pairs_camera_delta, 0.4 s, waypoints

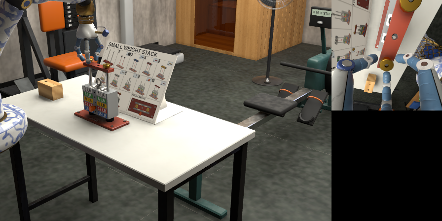R -319 -215 1847, 0 93 38, -82 22 -53, 42, tips 0 -29 146, 25 14 147, -25 14 147. Base. Camera 773, 0 -92 -39

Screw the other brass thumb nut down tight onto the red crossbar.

position x=-1 y=+0 z=+0 rotation rx=+0.0 ry=+0.8 rz=+0.3 grip=-14 thumb thumb_x=+0 thumb_y=+7 thumb_z=+0 index index_x=-7 index_y=-4 index_z=+0 middle middle_x=+7 middle_y=-4 middle_z=+0 | base forward=+0 left=+0 turn_left=+0.0
